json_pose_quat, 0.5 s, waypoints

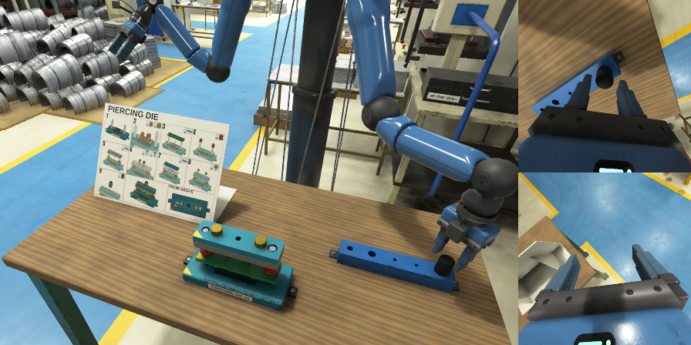R 403 -529 353, 70 -16 -69, -23 -97 0, 94. L 310 650 99, 0 0 -100, 38 93 -1, 47. Base. Camera 960 608 650, -63 -52 -57, -65 76 3
{"right": {"position": [0.403, -0.529, 0.353], "rotation": [0.044, 0.915, -0.105, 0.388], "gripper": 0.094}, "left": {"position": [0.310, 0.650, 0.099], "rotation": [0.001, -0.192, -0.981, 0.002], "gripper": 0.047}, "base": [0.000, 0.000, 0.000]}

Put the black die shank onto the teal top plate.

{"right": {"position": [0.403, -0.530, 0.353]}, "left": {"position": [0.310, 0.649, 0.071], "rotation": [0.002, -0.191, -0.982, 0.001], "gripper": 0.044}}
